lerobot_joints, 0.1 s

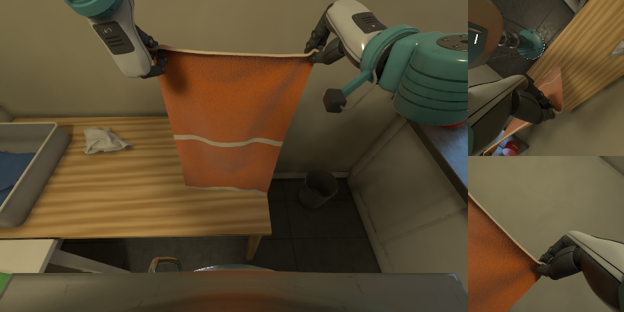R joints 113 56 -108 142 17 -69 96, 464 -147 653, 65 15 -74, 73 16 67, 0, tips 16 38 125, 22 50 125, 3 46 125. L joints 121 43 -99 117 94 -74 -104, 463 148 652, 88 -11 -46, 48 15 87, 0, tips 14 -38 125, 22 -47 125, 3 -50 125. Torso joints 581. Base. Head 0 54. Camera 87 0 848, 58 0 -81, 0 -100 0
{"right_j1.pos": 112.9, "right_j2.pos": 56.3, "right_j3.pos": -107.8, "right_j4.pos": 141.7, "right_j5.pos": 17.1, "right_j6.pos": -69.3, "right_j7.pos": 95.7, "right_grip.pos": 0, "right_thumb_x.pos": 15.9, "right_thumb_y.pos": 38.4, "right_thumb_z.pos": 125.1, "right_index_x.pos": 22.2, "right_index_y.pos": 49.6, "right_index_z.pos": 125.5, "right_middle_x.pos": 3.0, "right_middle_y.pos": 45.7, "right_middle_z.pos": 124.6, "left_j1.pos": 120.7, "left_j2.pos": 43.3, "left_j3.pos": -98.8, "left_j4.pos": 116.9, "left_j5.pos": 94.1, "left_j6.pos": -73.9, "left_j7.pos": -104.2, "left_grip.pos": 0, "left_thumb_x.pos": 13.6, "left_thumb_y.pos": -38.4, "left_thumb_z.pos": 124.8, "left_index_x.pos": 21.7, "left_index_y.pos": -47.1, "left_index_z.pos": 124.6, "left_middle_x.pos": 3.4, "left_middle_y.pos": -49.7, "left_middle_z.pos": 125.2, "t1.pos": 581.0, "forward.pos": 0.0, "left.pos": 0.0, "turn_left.pos": 0.0, "pan.pos": 0.0, "tilt.pos": 54.4}

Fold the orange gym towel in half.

{"right_j1.pos": 112.9, "right_j2.pos": 56.3, "right_j3.pos": -107.8, "right_j4.pos": 141.7, "right_j5.pos": 17.1, "right_j6.pos": -69.3, "right_j7.pos": 95.7, "right_grip.pos": 0, "right_thumb_x.pos": 18.6, "right_thumb_y.pos": 69.6, "right_thumb_z.pos": 110.6, "right_index_x.pos": 18.8, "right_index_y.pos": 28.9, "right_index_z.pos": 115.4, "right_middle_x.pos": 5.1, "right_middle_y.pos": 38.0, "right_middle_z.pos": 119.6, "left_j1.pos": 120.7, "left_j2.pos": 43.3, "left_j3.pos": -98.8, "left_j4.pos": 117.0, "left_j5.pos": 94.1, "left_j6.pos": -73.9, "left_j7.pos": -104.2, "left_grip.pos": 0, "left_thumb_x.pos": 18.4, "left_thumb_y.pos": -69.4, "left_thumb_z.pos": 110.3, "left_index_x.pos": 18.1, "left_index_y.pos": -28.3, "left_index_z.pos": 114.6, "left_middle_x.pos": 4.6, "left_middle_y.pos": -41.0, "left_middle_z.pos": 120.8, "t1.pos": 581.0, "forward.pos": 0.0, "left.pos": 0.2, "turn_left.pos": 0.0, "pan.pos": 0.0, "tilt.pos": 54.3}
